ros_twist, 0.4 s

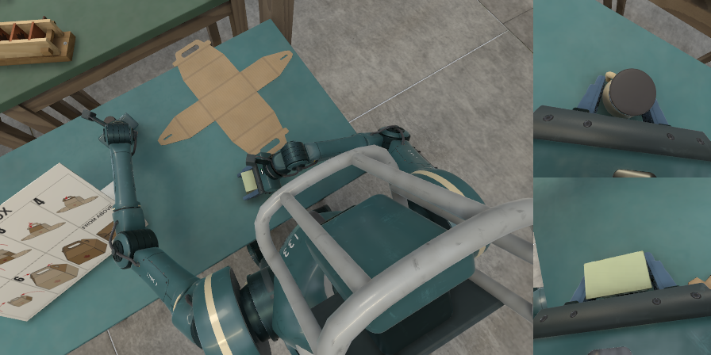R 339 89 28, 11 71 -69, 98 -18 -2, 64. L 704 382 28, 63 25 -74, 37 -93 1, 51. Base. Camera 123 88 833, 25 -8 -96, -44 -90 -4

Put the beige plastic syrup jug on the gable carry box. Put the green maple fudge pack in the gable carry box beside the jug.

right_twist: {linear: {x: 0.000, y: 0.000, z: 0.015}, angular: {x: 0.00, y: 0.00, z: 0.00}}
right_gripper: {position: 0.050}
left_twist: {linear: {x: 0.000, y: 0.000, z: 0.017}, angular: {x: 0.00, y: 0.00, z: 0.00}}
left_gripper: {position: 0.038}
cmd_vel: {linear: {x: 0.000, y: 0.000}, angular: {z: 0.000}}
